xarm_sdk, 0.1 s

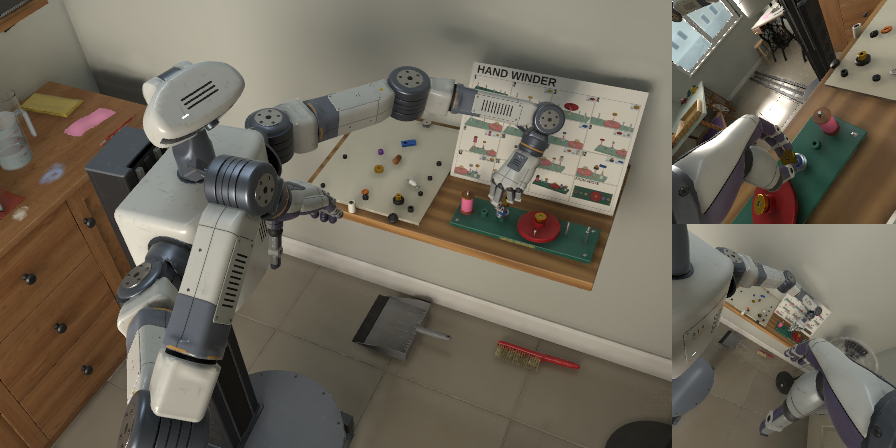R 300 -118 458, -1 0 -100, 18 98 0, 96, tips 15 -12 123, 21 106 124, 4 106 125, -13 107 122, -28 104 102. L 539 462 75, 1 -1 -100, 47 88 -1, 17, tips 16 -30 124, 23 -63 125, 6 -61 125, -10 -43 56, -22 -42 51. Base. Camera 680 -744 1186, -32 64 -70, 93 36 -9
right.set_servo_cartesian([300.0, -117.6, 457.6, -179.8, -0.4, 169.4])
right.set_gripper_position(850)
right.move_thumb(15.0, -12.0, 123.1)
right.move_index(21.1, 105.6, 124.2)
right.move_middle(4.0, 106.3, 125.3)
right.move_ring(-12.5, 106.7, 121.6)
right.move_little(-28.1, 104.4, 102.2)
left.set_servo_cartesian([538.5, 461.8, 74.8, -179.6, 0.6, 152.0])
left.set_gripper_position(146)
left.move_thumb(16.3, -30.3, 124.3)
left.move_index(23.5, -62.9, 125.2)
left.move_middle(6.2, -60.8, 124.7)
left.move_ring(-10.0, -43.2, 55.7)
left.move_little(-22.0, -42.4, 50.7)
base.move(0.0, 0.0, 0.0)

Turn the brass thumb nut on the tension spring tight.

right.set_servo_cartesian([299.1, -117.9, 457.8, -179.8, -0.4, 169.4])
left.set_servo_cartesian([537.5, 462.3, 75.8, -179.9, 0.4, 151.8])
left.set_gripper_position(0)
left.move_thumb(13.0, -63.9, 109.2)
left.move_index(21.0, -45.3, 118.7)
left.move_middle(5.4, -47.7, 118.5)
left.move_ring(-10.3, -42.6, 55.8)
left.move_little(-21.5, -41.9, 51.1)
base.move(0.0, -0.1, 0.0)
